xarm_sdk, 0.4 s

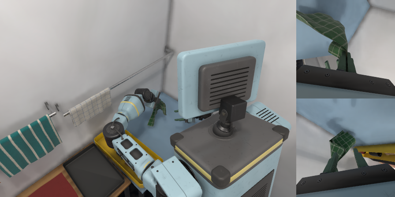R 451 -138 168, 67 47 -57, -74 45 -50, 47. L 556 -76 229, 3 -69 -72, 42 -64 64, 2. Base. Camera -122 456 1099, 60 -39 -70, -52 -85 2
right.set_servo_cartesian([451.4, -137.7, 167.6, -138.7, 40.5, -91.3])
right.set_gripper_position(360)
left.set_servo_cartesian([556.0, -76.1, 228.7, 138.4, 15.6, 19.7])
left.set_gripper_position(16)
base.move(0.0, 0.0, 0.0)

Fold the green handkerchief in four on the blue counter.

right.set_servo_cartesian([466.5, -134.4, 192.9, -143.5, 49.2, -102.2])
left.set_servo_cartesian([570.3, -85.4, 242.0, 138.4, 15.6, 23.3])
left.set_gripper_position(23)
base.move(0.0, -0.1, 0.0)
